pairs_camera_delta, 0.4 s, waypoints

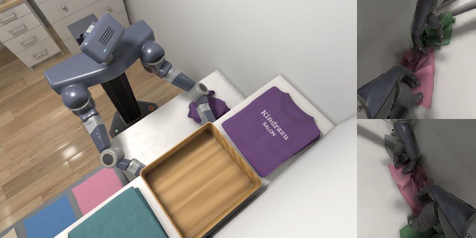R 64 385 1188, 0 37 93, 100 6 -3, 48, tips 15 16 124, 21 78 126, 4 78 125, -12 79 121, -27 81 109. L 183 291 1238, 0 41 91, -1 -91 41, 18, tips 15 -30 124, 21 -64 125, 4 -63 125, -13 -65 122, -28 -65 109. Base. Camera 1286, 0 -37 -93

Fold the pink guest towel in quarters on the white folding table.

R: position x=-5 y=-5 z=-7 rotation rx=+0.0 ry=-0.1 rz=+0.0 grip=+10 thumb thumb_x=+1 thumb_y=-6 thumb_z=+0 index index_x=+0 index_y=+6 index_z=+0 middle middle_x=+0 middle_y=+6 middle_z=+0 ring ring_x=+0 ring_y=+6 ring_z=+0 little little_x=+0 little_y=+5 little_z=+0 | L: position x=+0 y=-2 z=-7 rotation rx=+0.4 ry=+0.1 rz=-0.1 grip=+22 thumb thumb_x=+0 thumb_y=+13 thumb_z=+0 index index_x=+0 index_y=-13 index_z=+0 middle middle_x=+0 middle_y=-13 middle_z=+0 ring ring_x=+0 ring_y=-13 ring_z=+0 little little_x=+1 little_y=-14 little_z=+0 | base forward=+0 left=+0 turn_left=+0.0
